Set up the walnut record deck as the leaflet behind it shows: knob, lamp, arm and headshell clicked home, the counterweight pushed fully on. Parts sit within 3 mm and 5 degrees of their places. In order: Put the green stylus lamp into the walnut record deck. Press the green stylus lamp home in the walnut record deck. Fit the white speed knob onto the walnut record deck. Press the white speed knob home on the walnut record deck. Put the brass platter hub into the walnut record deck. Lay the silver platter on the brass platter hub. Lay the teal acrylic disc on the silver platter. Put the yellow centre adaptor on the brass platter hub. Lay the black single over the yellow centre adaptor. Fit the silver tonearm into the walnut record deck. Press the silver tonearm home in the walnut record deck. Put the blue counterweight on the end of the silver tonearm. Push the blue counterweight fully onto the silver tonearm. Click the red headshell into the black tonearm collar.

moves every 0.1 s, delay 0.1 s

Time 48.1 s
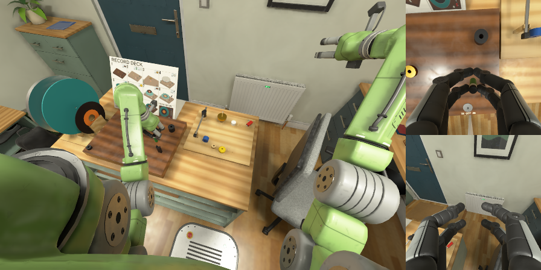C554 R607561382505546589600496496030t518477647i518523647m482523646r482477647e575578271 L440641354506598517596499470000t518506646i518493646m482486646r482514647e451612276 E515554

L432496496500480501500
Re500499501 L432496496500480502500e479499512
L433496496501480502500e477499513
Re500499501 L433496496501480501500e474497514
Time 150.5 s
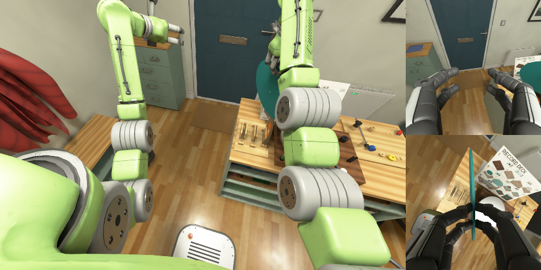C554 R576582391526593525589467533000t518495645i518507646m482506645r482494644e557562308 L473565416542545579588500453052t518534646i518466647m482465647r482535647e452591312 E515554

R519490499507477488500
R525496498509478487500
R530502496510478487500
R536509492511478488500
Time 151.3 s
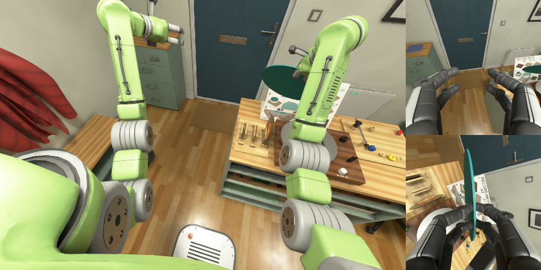C554 R605589387523569569539428558000t518495645i518507646m482507646r482495644e574601292 L473565416542545579588500453052t518534646i518466647m482465647r482535647e452591312 E515554

R544531474516484493500
R540533470516487494500
R536535468516490496500
R534536467516491496500
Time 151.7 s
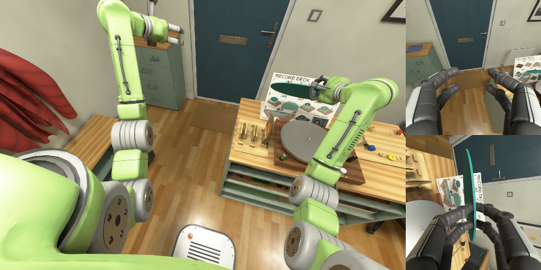C554 R622604376512550586522414547000t518495645i518507646m482507646r482495644e582622273 L473564416542545579588500453052t518534646i518466647m482465647r482535647e451591312 E515554

R533536467516491496500
R530537466515493496500
R526539464514495496500t500541466i500446438m500446438
R521540461514496495500
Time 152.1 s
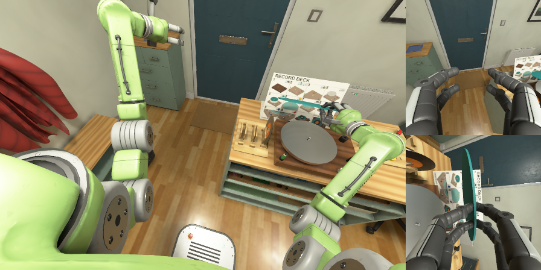C554 R635620362504530595513405530000t518495645i518507646m482507646r482495644e581634255 L473564416542545579588500453052t518534646i518466647m482465647r482535647e451591312 E515554

R517539460514497494500
R515540460514498494500
R514540460513498495500
R514539463513498495500
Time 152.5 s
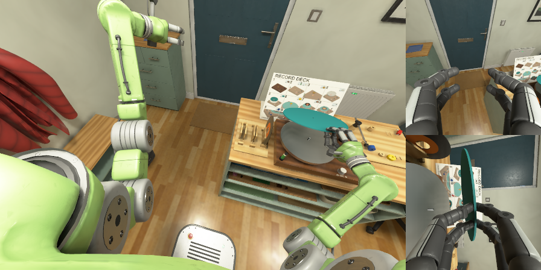C554 R643638345502512599505401512000t518495645i518508646m482507646r482495644e576641243 L473564416542545579588500453052t518534646i518466647m482465647r482535647e451591313 E515554

R512536468512499495500
R508531478508499497500
R504526488504499499500
R500522495503500499500
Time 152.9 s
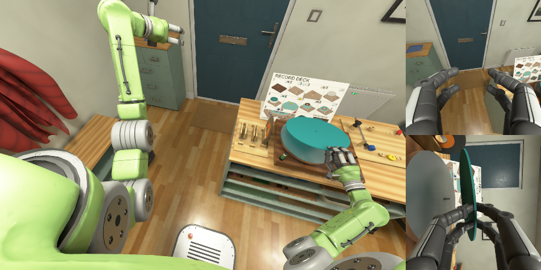C554 R647652336501501600500400501000t518495645i518508646m482508646r482495644e577642240 L473564416542545579588500453052t518534646i518466647m482465647r482535647e451591313 E515554

R498522499
R498522500i500445437m500445437r500550447
R499520499
R499511499
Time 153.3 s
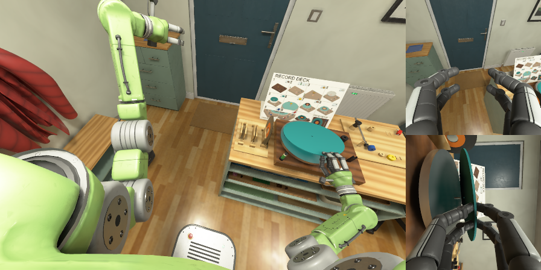C554 R647662335501500600500400500000t518495645i518508646m482507646r482495644e579642241 L473565416542545579588500453052t518534646i518466647m482465647r482535647e451591313 E515554

R499503499
hold
hold
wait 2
R499499499t500540467i500446436
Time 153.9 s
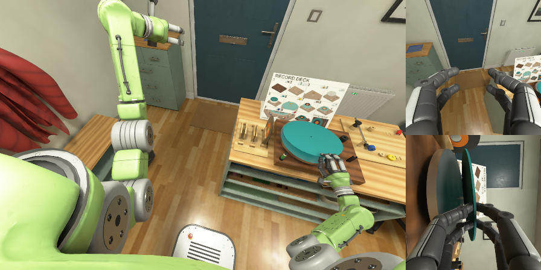C554 R647663335501500600500400500000t518495645i518508646m482507646r482495644e579642241 L473564416541545579588500453052t518534646i518466647m482465647r482535647e451591313 E515554

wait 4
R498500500
R498500501
hold
hold
hold
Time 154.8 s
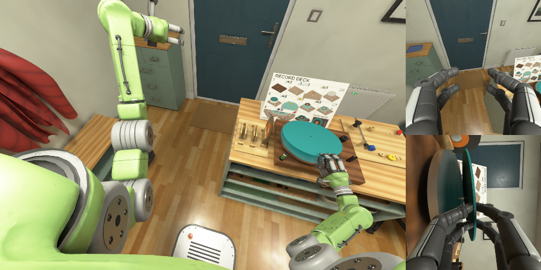C554 R647663336501500600500400500000t518495645i518508646m482507646r482495644e579642241 L473565416541545579588500453052t518534646i518466647m482465647r482535647e451591313 E515554

R501501499
R502503500
R501504500500500500500
R500504500t500540468m500446436r500550448
R500503500
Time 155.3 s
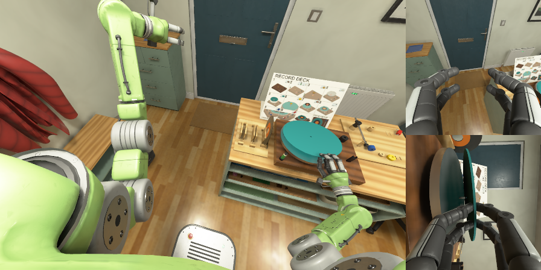C554 R647665336501500600500400500000t518495645i518507646m482507646r482495644e580641242 L473564416541545579588500453052t518534646i518466647m482465647r482535647e451591313 E515554

R500503499
R499504499498500500500
R499504498496500500500
R499504498494500500500
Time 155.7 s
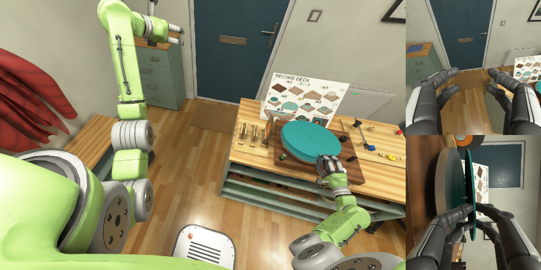C554 R648667336501502600500400502000t518495645i518507646m482507645r482495644e581641242 L473564416541545579588500453052t518534646i518466647m482465647r482535647e451591313 E515554

R499503499491500500500
R499502500488500500500
R499502499487500501500
R499502499487500501500t500541467m500447439
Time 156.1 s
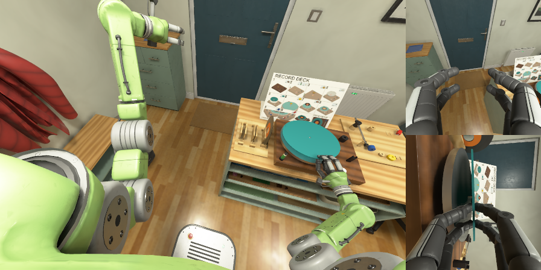C554 R647669336501516599500401516000t518494645i518507645m482506645r482494644e579642242 L473564416541545579588500453052t518534646i518466647m482465647r482535647e451591313 E515554

R499503499487500500500
R500501499492500500500t500542466i500447439r500551446
R500500499497500500500
hold
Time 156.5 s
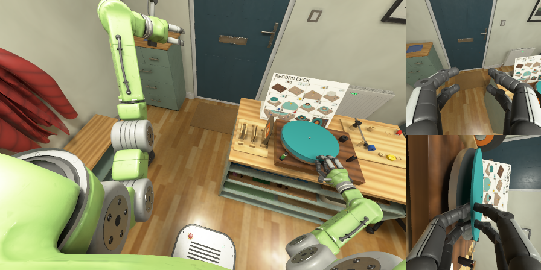C554 R648671336501529596500404529000t518493646i518506644m482506644r482493645e579641242 L473564416542545579588500453052t518534646i518466647m482465647r482535647e452591313 E515554

R499500500
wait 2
Rt500525486i500465476m500465476r500534478
Rt500499500i500499500m500499500r500501500
Ri500501500m500501500r500499500
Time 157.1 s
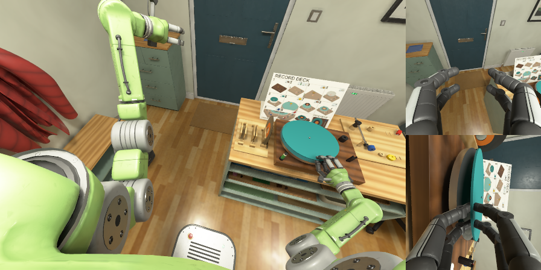C554 R648671336501529596500404529000t518492647i518506645m482506645r482492646e578642242 L473564416542545579588500453052t518534646i518466647m482465647r482535647e452591313 E515554

Rt500499499i500501500m500501500
Rt500500499i500501499m500501499r500500499
Rt500499499i500502499m500502499r500499499
Rt500496500i500506501m500505501r500495500
Rt500495500i500507501m500507501r500494500
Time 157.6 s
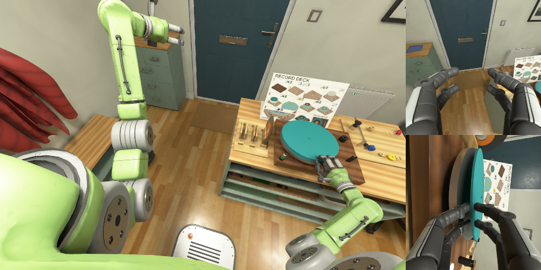C554 R648671336501530596500404530004t518489646i518509645m482509645r482490645e578641242 L473564416542545579588500453052t518534646i518466647m482465647r482535647e452591313 E515554

Ri500505501m500505501r500493501
Ri500502501m500503501r500492502
R499499499497500500500
R499498500492500500500r500493502
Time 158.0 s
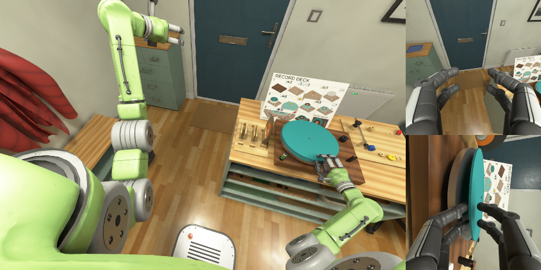C554 R648671336501530595500405530014t518485646i518515646m482515646r482487646e578641242 L473564416542545579588500453052t518534646i518466647m482465647r482535647e452591313 E515554

R499498500489500500500
R500500499488500500500
R500500497489500500500t500501500
R500500494492500501500
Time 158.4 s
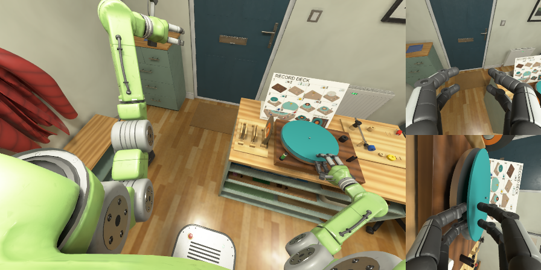C554 R648671336501545589500411545014t518484646i518515646m482515646r482484646e579641243 L473565416542545579588500453052t518534646i518466647m482465647r482535647e452591313 E515554

R500502491
R500503490499500500500t500501500r500496502
R499503489
R499502490
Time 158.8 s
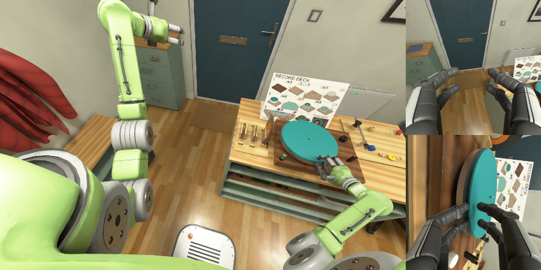C554 R647672332501550587500413550014t518485646i518515646m482515646r482483647e578641242 L473564416542545579588500453052t518534646i518466647m482465647r482535647e452591313 E515554

R500501493r500500501
R500500496r500503499
Rr500504498
R499499499
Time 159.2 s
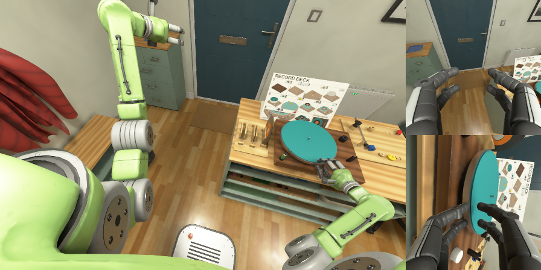C554 R647673330501550587500413550014t518485647i518515646m482515646r482482648e578641241 L473565416542545579588500453052t518534646i518466647m482465647r482535647e451591313 E515554

hold
Rr500501500
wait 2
R500487493
R499475488500501501500t500497500i500503500m500503500r500497500
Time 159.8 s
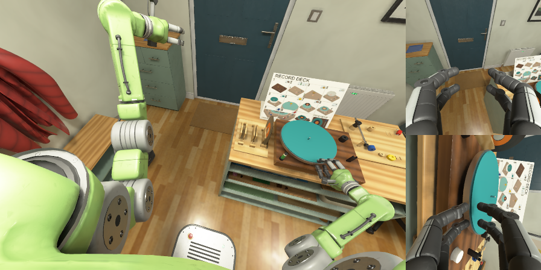C554 R647673330501550587500413550014t518485647i518515646m482515646r482485647e577641241 L473564416541545579588500453052t518534646i518466647m482465647r482535647e451591313 E515554

R495464494500503506500t500492500i500508500m500508500r500492500
R490456506501506511500i500508500
R487449519501509516500
R485445527501511520500
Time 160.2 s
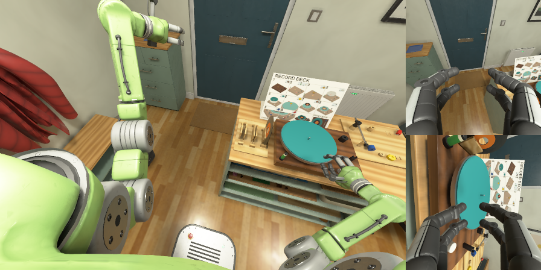C554 R645656330501550587513414549027t518478647i518521646m482522646r482478647e577640242 L473564416541545579588500453052t518534646i518466647m482465647r482535647e451591313 E515554

R484442530502512523500
R484442530502512523500
R483442529502513524500
R483442529502513524500
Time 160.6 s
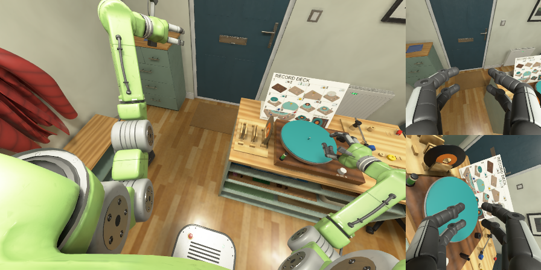C554 R638632343501548588549423542030t518477647i518523647m482523647r482477647e581634249 L473565416541545579588500453052t518534646i518466647m482465647r482535647e452591313 E515554

R484441529502513524500
R484441529502513524500
R483442529502513524500e512474531
R483442529501513524500e512472533
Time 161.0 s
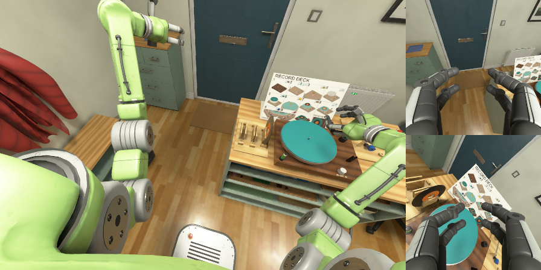C554 R631607356501547588579446528030t518477647i518523647m482523647r482477647e587624261 L473564416541545579589500453052t518534646i518466647m482465647r482535647e452591313 E515554

R483442529501513524500
R484442529502513524500
R484443528502513523500
R484445526501512521500
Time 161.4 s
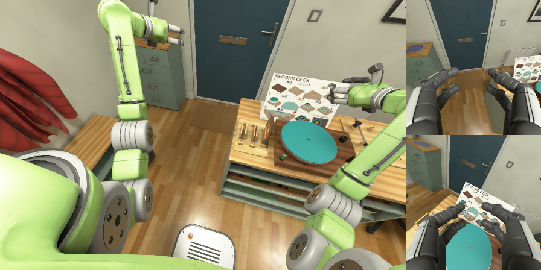C554 R624582369502546589597477510030t518477647i518523647m482523647r482477647e590608275 L473565416541545579589500453052t518534646i518466647m482465647r482535647e451591312 E515554

R486454521501510517500
R490466515501507512500
R495481508501504506500
hold
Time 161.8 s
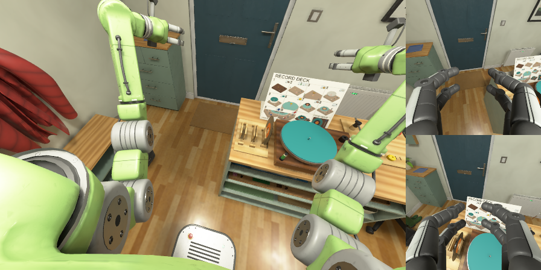C554 R620565378503546589600500497030t518477647i518523647m482523647r482477647e590596282 L473565416541545579588500453052t518534646i518466647m482465647r482535647e452591312 E515554

hold
R500500498501500500500
hold
R499499498
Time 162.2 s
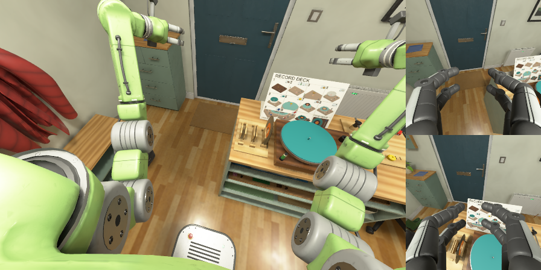C554 R619565378503545589600500496030t518477647i518523647m482523647r482477647e590596282 L473565416541545579588500453052t518534646i518466647m482465647r482535647e451591312 E515554

hold
B504495500
B512486500
B520475500
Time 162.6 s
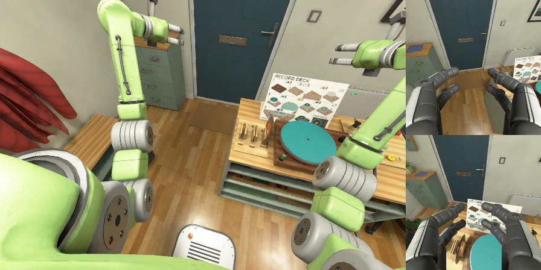C554 R620563379504545589600499496030t518477647i518523647m482523647r482477647e592597283 L474564416542545579588500453052t518534646i518466647m482465647r482535647e453591313 E515554

R508504502 B527466499
B533458498
B537453498
B539451499
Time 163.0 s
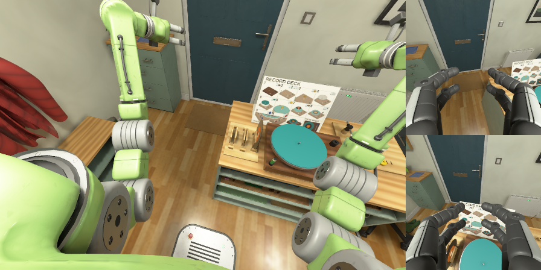C554 R620565379503545589600500496030t518477647i518523647m482523647r482477647e591596283 L474565416542545579588500453052t518534646i518466647m482465647r482535647e453591313 E515554

B540451499
B538453499
B534457499
B529464500
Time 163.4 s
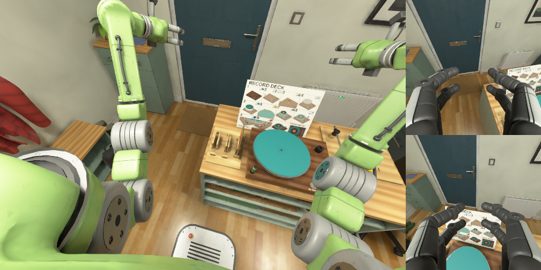C554 R619565378503545589600500497030t518477647i518523647m482523647r482477647e589596282 L473565415541546579589500453052t518534646i518466647m482465647r482535647e450591312 E515554

B523471500
B516480499
B508490499
B502496500
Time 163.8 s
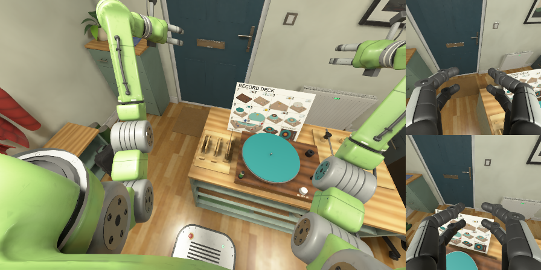C554 R618565377503545589600500497030t518477647i518523647m482523647r482477647e587596281 L472565415541546579589500453052t518534646i518466647m482465647r482535647e448591311 E515554

B500495500
B500490500
B500484500
B500477500
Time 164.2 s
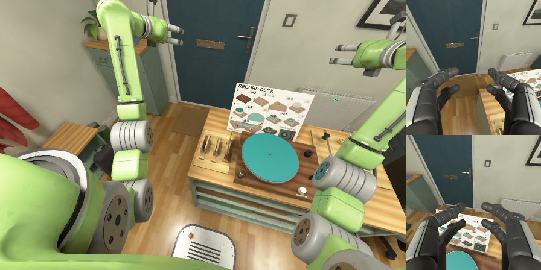C554 R620564378504545589600499496030t518477647i518523647m482523647r482477647e593597282 L474565416542545579588499453052t518534646i518466647m482465647r482535647e455591313 E515554

B501472500
B502467500
B502463500
B501459500
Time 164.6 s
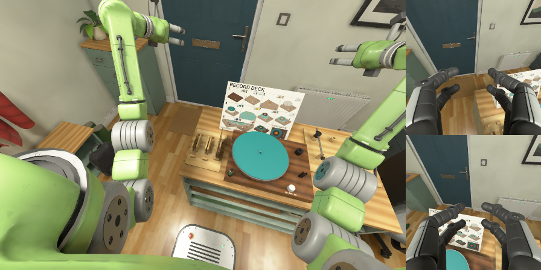C554 R620565378503545589600500496030t518477647i518523647m482523647r482477647e590596282 L473565416542546579588500453052t518534646i518466647m482465647r482535647e451591312 E515554

B500455500
B501451500
B501448500
B502444500
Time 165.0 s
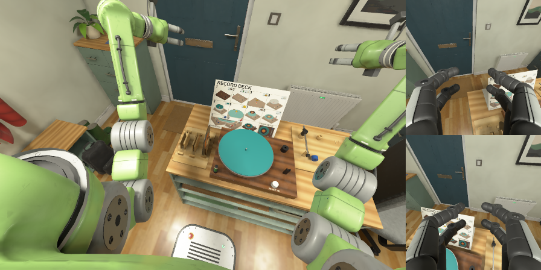C554 R620564378503545589600499496030t518477647i518523647m482523647r482477647e591597282 L473565416542545579588500453052t518534646i518466647m482465647r482535647e453591312 E515554

B502441500
B502439500
B501437500
B501435500
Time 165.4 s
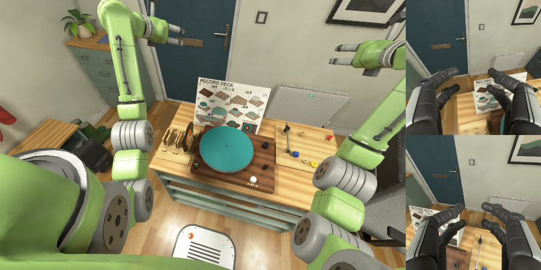C554 R619565378503545589600500496030t518477647i518523647m482523647r482477647e590596282 L473565416542545579588500453052t518534646i518466647m482465647r482535647e451591312 E515554

B502434501
B502434500
B502434500
B501434500
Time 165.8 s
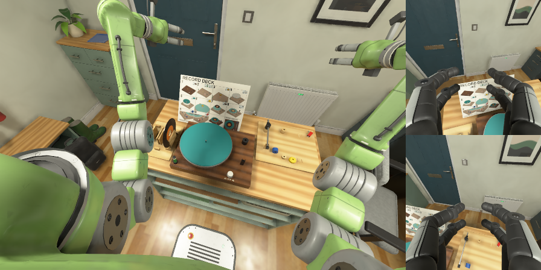C554 R619565378503545589600500496030t518477647i518523647m482523647r482477647e590597283 L473565416542545579588500453052t518534646i518466647m482465647r482535647e452591313 E515554

B502434500
B502436500
B502437500
B501439500
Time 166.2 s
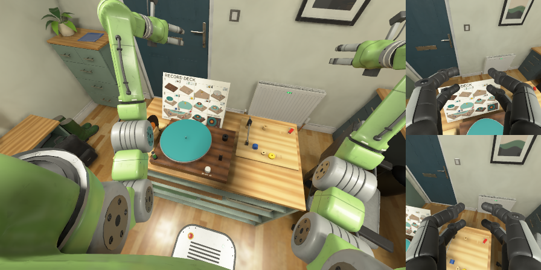C554 R619565378503545589600500497030t518477647i518523647m482523647r482477647e590597282 L473565416541545579588500453052t518534646i518466647m482465647r482535647e451591312 E515554

B501441500
B501444500
B501447500
B501451500
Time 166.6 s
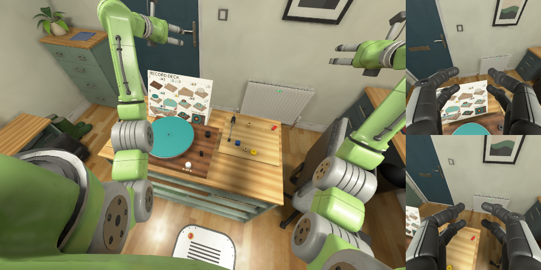C554 R619565378503545589600500497030t518477647i518523647m482523647r482477647e589597283 L473564416541545579588500453052t518534646i518466647m482465647r482535647e451591313 E515554

B501455500
B501459500
B501464500
B501468500
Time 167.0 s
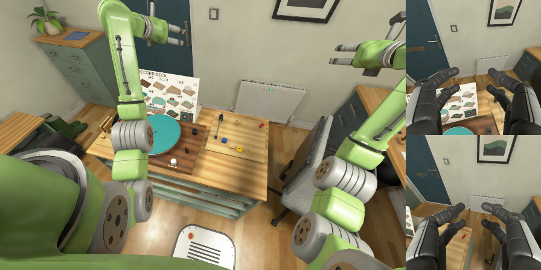C554 R619565378503545589600500497030t518477647i518523647m482523647r482477647e589597283 L473565416541545579588500453052t518534646i518466647m482465647r482535647e451591313 E515554

B501473500
B501478500
B501483500
B500488500
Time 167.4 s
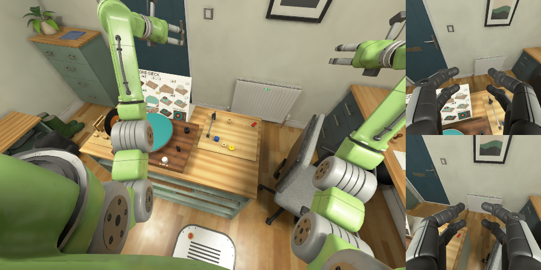C554 R619565378503545589600500497030t518477647i518523647m482523647r482477647e589597283 L473564416541545579588500453052t518534646i518466647m482465647r482535647e451591313 E515554

B500494500
hold
hold
hold
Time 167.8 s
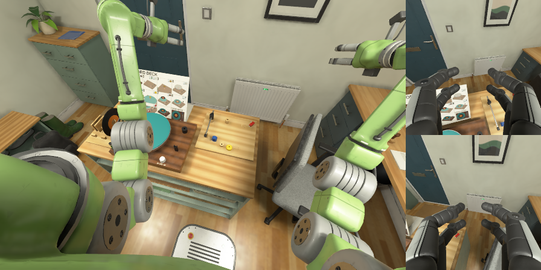C554 R619565378503545589600500497030t518477647i518523647m482523647r482477647e590597283 L473565416541545579589500453052t518534646i518466647m482465647r482535647e451591312 E515554

hold
hold
hold
hold
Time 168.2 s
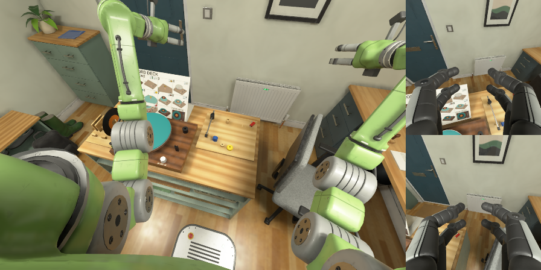C554 R619565378503545589600500496030t518477647i518523647m482523647r482477647e590597282 L473565416542545579588500453052t518534646i518466647m482465647r482535647e452591312 E515554

hold
hold
hold
R499501499 L499501499
